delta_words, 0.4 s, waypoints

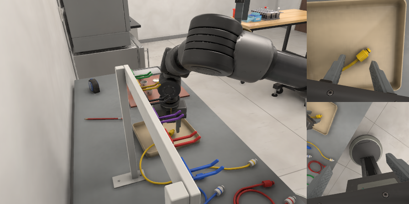R 283 164 792, 0 100 0, 48 0 88, 110. L 31 521 681, -1 99 16, 100 0 7, 50. Camera 561, -3 51 86, 100 6 0

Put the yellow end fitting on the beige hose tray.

R up 1 L right 1 up 84 near 10 ccw 1
